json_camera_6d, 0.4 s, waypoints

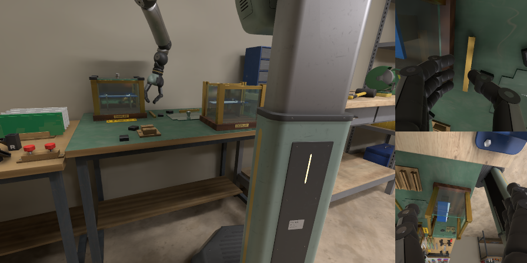R 479 -358 1017, -28 95 11, 61 27 -75, 126, tips 0 -76 145, 23 74 147, 0 74 147, -23 74 147. L -263 -178 1113, -27 95 17, 87 16 46, 19, tips 0 19 145, 23 -18 146, 0 -18 146, -23 -18 146. Base. Camera 1027, 3 -96 -29
{"right": {"position": [0.479, -0.358, 1.017], "rotation": [0.742, 0.144, 0.655, 0.609, 0.266, -0.747], "gripper": 0.126, "thumb": [0.000, -0.076, 0.145], "index": [0.023, 0.074, 0.147], "middle": [0.000, 0.074, 0.147], "ring": [-0.023, 0.074, 0.147]}, "left": {"position": [-0.263, -0.178, 1.113], "rotation": [-0.407, -0.270, 0.873, 0.874, 0.164, 0.458], "gripper": 0.019, "thumb": [0.000, 0.019, 0.145], "index": [0.023, -0.018, 0.146], "middle": [0.000, -0.018, 0.146], "ring": [-0.023, -0.018, 0.146]}, "base": [0.000, 0.000, 0.000]}

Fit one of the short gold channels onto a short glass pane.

{"right": {"position": [0.479, -0.358, 1.017], "rotation": [0.741, 0.144, 0.655, 0.609, 0.266, -0.747], "gripper": 0.126, "thumb": [0.000, -0.075, 0.146], "index": [0.023, 0.074, 0.147], "middle": [0.000, 0.074, 0.147], "ring": [-0.023, 0.074, 0.147]}, "left": {"position": [-0.266, -0.116, 1.132], "rotation": [-0.407, -0.277, 0.871, 0.872, 0.165, 0.460], "gripper": 0.020, "thumb": [0.000, 0.020, 0.145], "index": [0.023, -0.018, 0.146], "middle": [0.000, -0.018, 0.146], "ring": [-0.023, -0.018, 0.146]}, "base": [0.000, 0.000, -0.001]}
